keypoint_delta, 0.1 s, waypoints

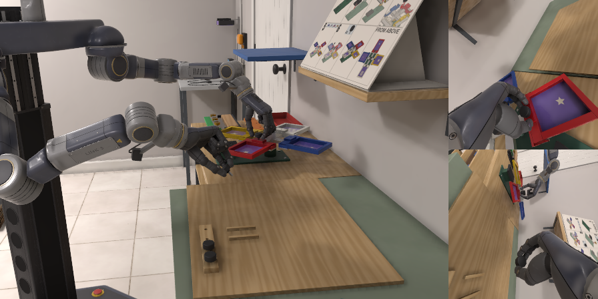R -7 360 980, 69 72 -10, 33 -19 92, 18, tips 15 29 124, 24 62 126, 7 63 125, -10 43 56, -22 42 51. L 108 409 1439, -1 100 0, -86 -1 51, 31, tips 15 -24 124, 24 -70 126, 6 -69 125, -10 -40 64, -22 -40 58. Base. Camera 517, -1 31 95, 100 2 0

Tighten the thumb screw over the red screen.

R500500500505498514496503487t501514496i499490497m499496498r500500500l501498501 L500500501490500463511500532t500500500i500500500m500500500r500500502l500500502 B500500500
